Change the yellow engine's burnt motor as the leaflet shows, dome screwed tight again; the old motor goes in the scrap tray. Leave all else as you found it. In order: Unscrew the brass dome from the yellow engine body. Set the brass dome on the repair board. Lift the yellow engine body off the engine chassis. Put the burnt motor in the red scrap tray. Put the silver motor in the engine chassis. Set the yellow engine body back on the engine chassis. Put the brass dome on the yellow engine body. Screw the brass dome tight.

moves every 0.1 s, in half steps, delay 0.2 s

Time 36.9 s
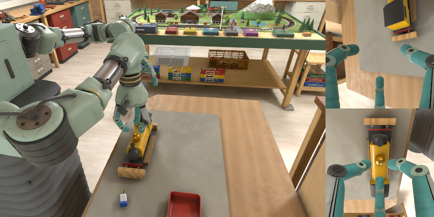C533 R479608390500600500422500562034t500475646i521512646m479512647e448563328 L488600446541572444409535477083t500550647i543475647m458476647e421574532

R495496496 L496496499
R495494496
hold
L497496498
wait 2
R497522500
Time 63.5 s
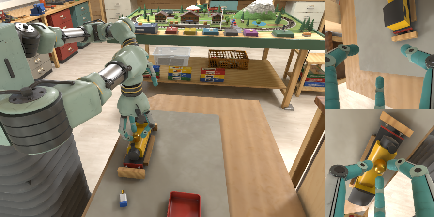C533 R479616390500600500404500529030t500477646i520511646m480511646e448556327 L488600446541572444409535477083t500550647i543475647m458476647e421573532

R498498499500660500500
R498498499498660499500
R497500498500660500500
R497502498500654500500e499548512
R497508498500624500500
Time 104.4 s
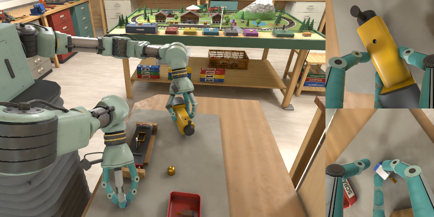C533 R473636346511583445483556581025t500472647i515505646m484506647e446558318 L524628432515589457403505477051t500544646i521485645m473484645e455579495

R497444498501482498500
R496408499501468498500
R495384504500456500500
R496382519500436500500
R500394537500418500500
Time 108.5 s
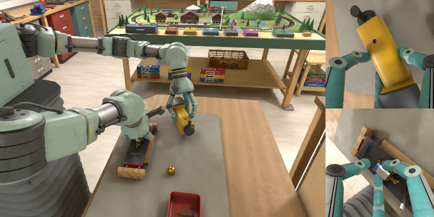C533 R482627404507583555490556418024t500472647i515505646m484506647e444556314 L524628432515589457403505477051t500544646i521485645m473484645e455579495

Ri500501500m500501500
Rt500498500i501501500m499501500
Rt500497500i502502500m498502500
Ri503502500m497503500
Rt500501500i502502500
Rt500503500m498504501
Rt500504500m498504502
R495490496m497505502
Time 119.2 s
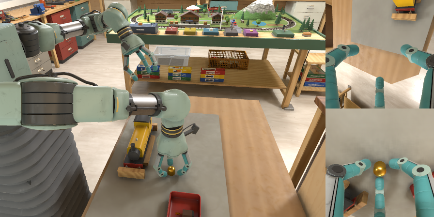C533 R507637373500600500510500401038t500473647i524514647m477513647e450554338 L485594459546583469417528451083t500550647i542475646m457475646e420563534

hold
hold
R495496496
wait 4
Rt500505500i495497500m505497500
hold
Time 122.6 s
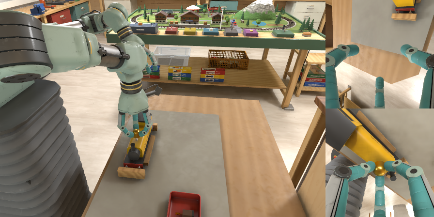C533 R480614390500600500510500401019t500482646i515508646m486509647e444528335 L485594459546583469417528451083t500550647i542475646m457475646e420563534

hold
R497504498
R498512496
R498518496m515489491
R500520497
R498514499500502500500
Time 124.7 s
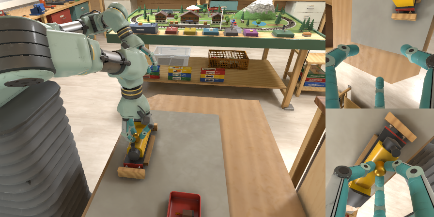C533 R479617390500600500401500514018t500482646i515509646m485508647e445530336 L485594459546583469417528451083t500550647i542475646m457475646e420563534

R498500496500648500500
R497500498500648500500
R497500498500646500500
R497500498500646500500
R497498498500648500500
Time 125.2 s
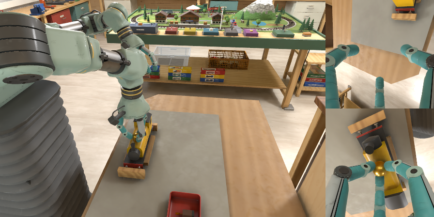C533 R480617390500600500459500591018t500482646i515509646m485508647e445529336 L485594460546583469417528451083t500550647i542475646m457475646e421563534

R497498498500640500500e499492514
R497498498500604500500
hold
hold
R497500498500508500500
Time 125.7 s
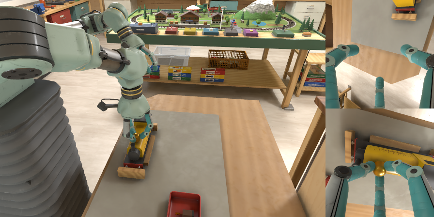C533 R480617390500600500550500587019t500482646i515508646m485508647e444527337 L485594459546583469417528451083t500550647i542475646m457475646e421563534

hold
hold
hold
R498496499500496500500t500507497i492496496m508494496
R497490498500484500500t500499500i499500500m501500500
R497486498500442500500t500498500i501501500m499501500
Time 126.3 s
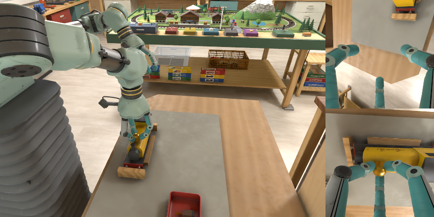C533 R480617390500600500559500581018t500482646i515508646m485508647e444527338 L485594459546583469417528451083t500550647i542475646m457475646e420563534

R497484498500398500500t500497500i502501500m498501500
R498486499500364500500t500497499i503501499m497502499
R498492499500348500500t500497500
R498496499500342500500i502501500m497502500
R497498498500340500500
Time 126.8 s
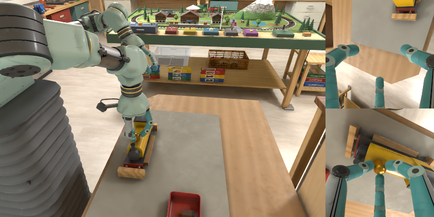C533 R479616390500600500519500598025t500479646i518510646m483510647e444526337 L485594459546583469417528451083t500550647i542475646m457475646e420563534

R498496499500340500500
R497496498500340500500t500499500i501501500
R497498498500340500500
R497498498500338500500
R498498499500338500500
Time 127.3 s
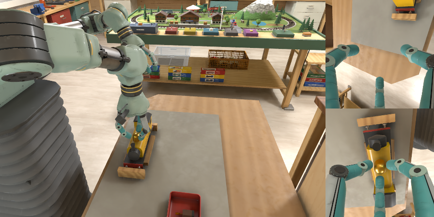C533 R480615390500600500422500563029t500477646i519511646m480512647e444528336 L485594459546583469417528451083t500550647i542475646m457475646e420563534

R497498500500338500500
R497498500500340500500
R497498498500340500500
R497498498500340500500
R497496498500340500500
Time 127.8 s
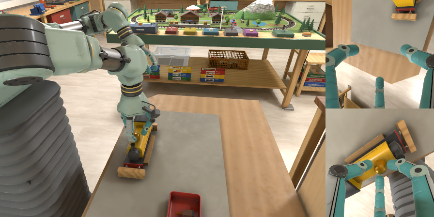C533 R480616390500600500409500459031t500476646i520512646m480512647e445529335 L485594459546583469417528451083t500550647i542475646m457475646e420563534

R497496498500338500500
R497496498500338500500
R498498499500338500500
R498498499500340500500
R498498499500340500500
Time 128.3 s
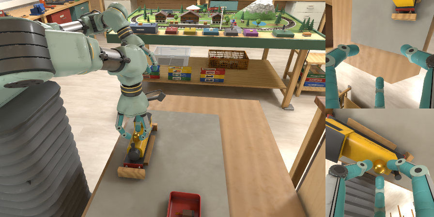C533 R479615390500600500495500400031t500476646i520512646m480512647e445530334 L485594459546583469417528451083t500550647i542475646m457475646e420563534

R497498498500340500500
R497498498500340500500
R497498498500340500500
R497500498500340500500
R498502499500346500500
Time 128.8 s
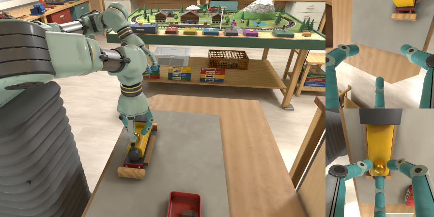C533 R480616390500600500586500449031t500476646i520512646m480512647e445531334 L485594459546583469417528451083t500550647i542475646m457475646e420563534

R498508499500376500500
R498510499500414500500
R497508498500454500500
hold
R497500498500492500500
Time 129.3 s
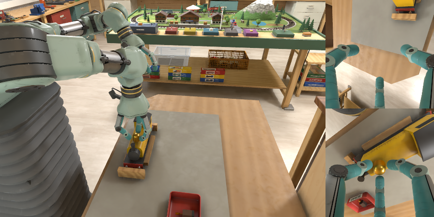C533 R480617390500600500592500540031t500476646i520512646m480512647e445532334 L485594459546583469417528451083t500550647i542475646m457475646e420563534

hold
hold
hold
R498498499500502500500t500504500i496498500m504497500
R498496499500504500500
Rt500504500m505497499
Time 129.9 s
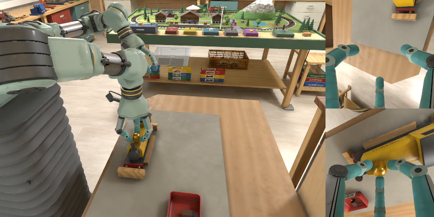C533 R480618390500600500587500549030t500477646i520512646m480512647e445532334 L485594459546583469417528451083t500550647i542475646m457475646e420563534

R497496498500510500500t500504500i496498500m505497499
R497498498500532500500t500499500i496497500m505497500
R496498499500562500500t500502499i497498499m503498499
R496498499500598500500t500507497i491495495m509495495e500496507
R496498499500626500500t500512494i485492491m515491490
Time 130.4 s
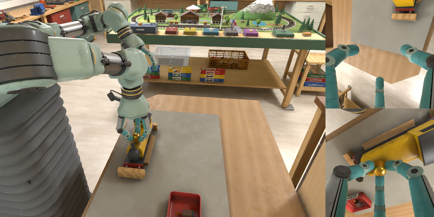C533 R480617390500600500592500540022t500480647i517509647m485509647e445532334 L485594459546583469417528451083t500550647i542475646m457475646e420563534

R497498498500644500500t500512494i484492491m516490490
R498496499500652500500
R498496499500656500500t500511495
R498496499500656500500
R498496499501656498500i485493492
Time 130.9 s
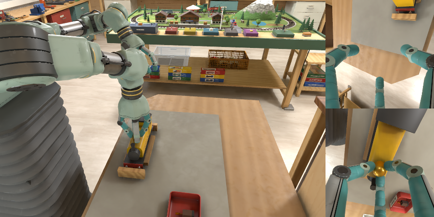C533 R480618390499600500589500455019t500482646i516508646m486509646e445532334 L485594459546583469417528451083t500550647i542475646m457475646e420563534

R498496499501658498500
R498496499498658499500
R498496499500658500500
R498496499500656500500
R498496499500656500500
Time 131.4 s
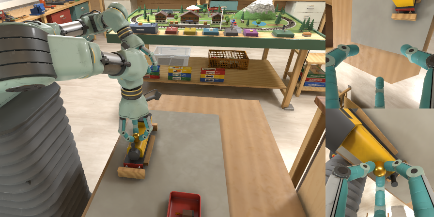C533 R479618390500600500503500400019t500482646i515508646m486509646e445532334 L485594459546583469417528451083t500550647i542475646m457475646e420563534

R498496499500656500500
R498496499500658500500
R498496499498658499500e500496510
R498496499498658499500i484494492m514489491
R497496498498656499500
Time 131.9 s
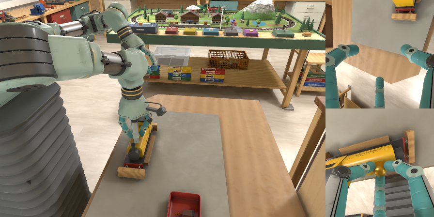C533 R480618390500600500414500449019t500482646i515508646m486509646e445532334 L485594459546583469417528451083t500550647i542475646m457475646e420563534

R497496498500656500500
R497496498501656498500
R498496499501658498500
R498496499500658500500
R497496498500658500500
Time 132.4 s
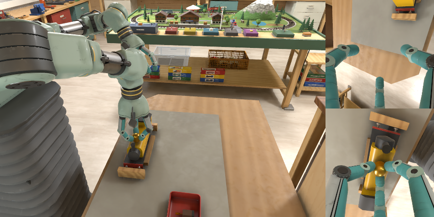C533 R479618390500600500414500551019t500482646i515509646m486509646e445531335 L485594459546583469417528451083t500550647i542475646m457475646e420563534

R497496498500656500500e500496510
R497496498500656500500
R497494498500656500500
R497494498500650500500
R497496498500610500500
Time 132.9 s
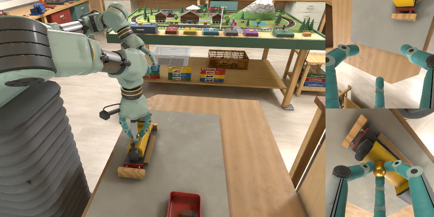C533 R480618390500600500503500600019t500482646i515509646m486509646e445530335 L485594459546583469417528451083t500550647i542475646m457475646e420563534

R497496498500564500500
hold
hold
hold
hold
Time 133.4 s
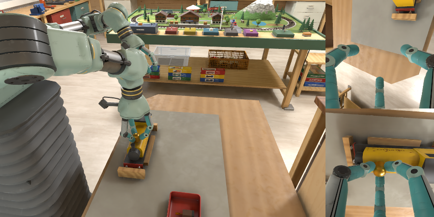C533 R480618390500600500559500581019t500482646i515509646m486509646e445529336 L485594459546583469417528451083t500550647i542475646m457475646e420563534

R497490498500496500500t500506498i492496496m508495496
R497488498500484500500t500500501i499500500m501500500
R497484498501444498500t500498500i501501500m499501500
R498482499501398498500t500497499i502501499m498501499
R497488498500364500500t500497499i503501499m498501499
R497494498500348500500t500499500i502501500m498501500
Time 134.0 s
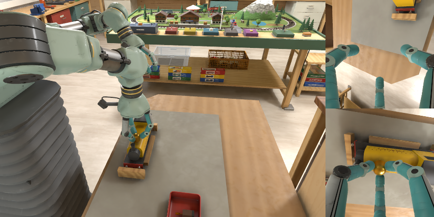C533 R480616390500600500546500589022t500481646i516510646m484510647e444529336 L485594459546583469417528451083t500550647i542475646m457475646e420563534

R498496499500342500500t500499501i502501501m497502501
R498498499500340500500t500499501i502501501
R498498499500338500500m498501500
R497498498500338500500t500499500
R497498498500340500500t500499500i501500500m499500500
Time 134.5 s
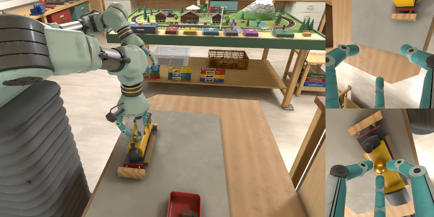C533 R480616390500600500447500585028t500478646i519512646m481512647e444529335 L485594459546583469417528451083t500550647i542475646m457475646e420563534

R497496498500340500500
R497496498500340500500
R498496499500338500500
R497498500501338498500
R497498500501340498500
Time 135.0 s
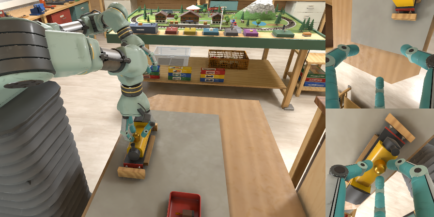C533 R480615390500600500400500491030t500477646i520512647m480512647e445530334 L485594459546583469417528451083t500550647i542475646m457475646e420563534

R497498498501340498500
R497498498500340500500
R497498498500340500500
R497498498500338500500
R498498499500338500500
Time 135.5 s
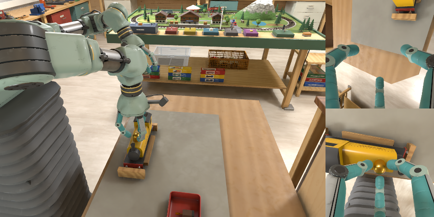C533 R480616390500600500462500407030t500477646i520512647m480512647e445531334 L485594459546583469417528451083t500550647i542475646m457475646e420563534

R497498498500340500500
R497498498500340500500
R497496498500340500500
R497496498500340500500
R498498499500340500500
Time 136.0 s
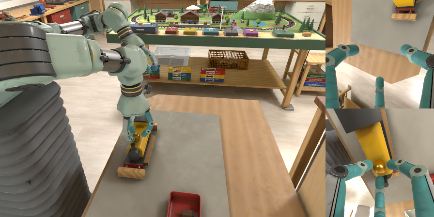C533 R480616390500600500565500424030t500477646i520512647m480512647e445531334 L485594459546583469417528451083t500550647i542475646m457475646e420563534

R498500499500338500500
R498504499500344500500
R497506498500376500500
R497510498500416500500
R497508498500454500500
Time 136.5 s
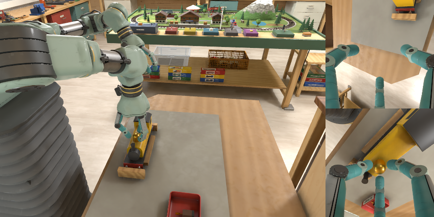C533 R480616390500600500598500522030t500477646i520512647m480512647e445532334 L485594459546583469417528451083t500550647i542475646m457475646e420563534

hold
hold
hold
hold
Rt500504500i497498500m504498500
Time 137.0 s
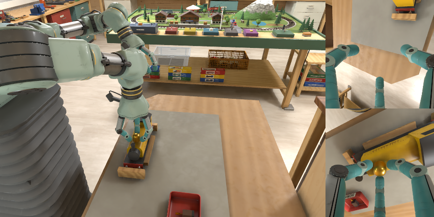C533 R480618390500600500587500549030t500477646i520512647m480512647e445533334 L485594459546583469417528451083t500550647i542475646m457475646e420563534

R498498499500502500500t500505500i496498500m504497500
R498498499500504500500t500505500i496498500m505497500
R498498499500510500500t500505500i496498500m505497500
R497496498500534500500t500499500i496497500m505497500
R498496499500562500500t500504498i496497498m505497497e501500506
R498498499500598500500t500509496i490494494m510494494
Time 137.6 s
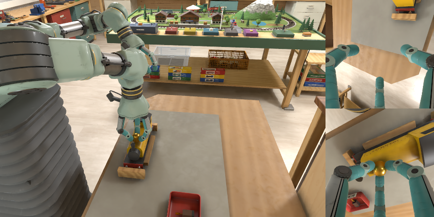C533 R480618390500600500589500546021t500481647i517510647m484509647e446533334 L485594459546583469417528451083t500550647i542475646m457475646e420563534

R497498498501626498500t500514494i484492491m515490490
R496496499501644498500t500514494i483493491
R497496498501652498500m515490491
R498496499500656500500
R498496499500656500500m515489491e500496507
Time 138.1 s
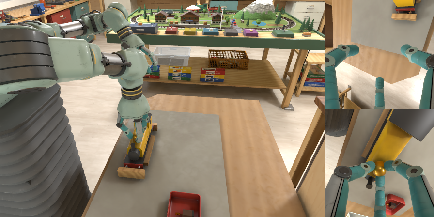C533 R480618390500600500597500475019t500482646i516508646m486509646e445533334 L485594459546583469417528451083t500550647i542475646m457475646e420563534

R498496499500658500500
R498496499500656500500
R498496499500658500500
R498496499500656500500
R498496499498658499500
